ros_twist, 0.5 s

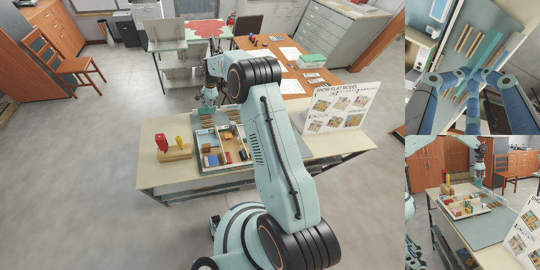R 641 59 168, 1 1 -100, 100 1 1, 1, tips 0 -12 147, 5 4 146, -5 4 146. Base. Camera 39 198 774, 55 -9 -83, -17 -99 0

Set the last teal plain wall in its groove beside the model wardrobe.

twist: {linear: {x: -0.277, y: 0.028, z: 0.001}, angular: {x: 0.01, y: 0.04, z: -0.01}}
gripper: {position: 0.019}
thumb: {thumb_x: 0.000, thumb_y: 0.000, thumb_z: 0.000}
index: {index_x: 0.000, index_y: 0.000, index_z: 0.000}
middle: {middle_x: 0.000, middle_y: 0.000, middle_z: 0.000}
cmd_vel: {linear: {x: 0.000, y: 0.000}, angular: {z: 0.000}}
